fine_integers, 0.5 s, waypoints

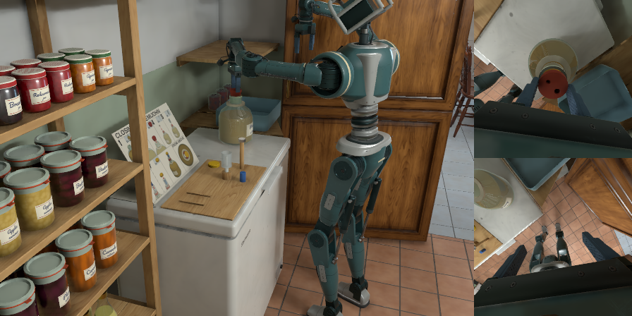R 399 -120 443, 0 0 -100, 0 -100 0, 110. L 585 170 270, -1 0 -100, 87 -49 -1, 54. Base. Camera -842 1729 817, 62 -68 -40, -74 -67 0
39891,-12043,44350,-31415,2,5,11000,58535,16953,26954,-27073,-15849,81,5443,0,0,0

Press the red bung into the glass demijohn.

39875,-12043,44360,-31415,3,1,11000,58488,16999,26163,-27032,-15932,83,4907,-4,1,0
